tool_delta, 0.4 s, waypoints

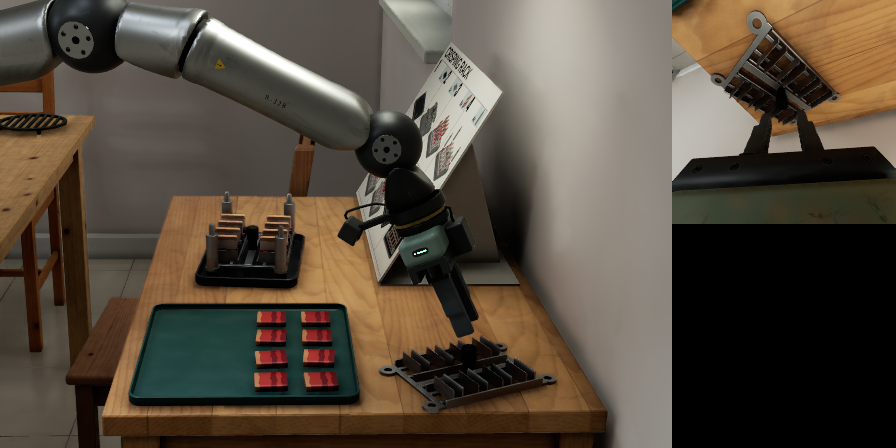R 160 491 1139, 43 90 -12, 25 1 97, 32. Base. Camera 564, 1 31 95, 100 -2 0

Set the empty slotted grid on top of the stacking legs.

R498497505500496502500 B500500500
